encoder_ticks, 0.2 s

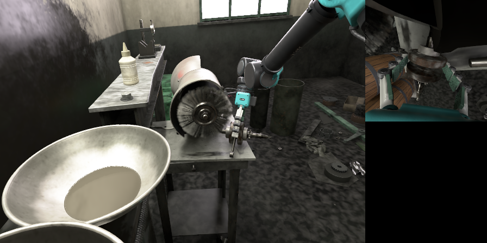R joints 82 47 130 15 104 -57, 362 -690 749, 21 28 -94, -37 -87 -34, 91. Camera 559 63 1206, 2 -89 -46, -100 1 -7
2984,2577,3530,2216,3231,1404,91

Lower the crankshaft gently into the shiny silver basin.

2989,2552,3537,2214,3234,1396,81
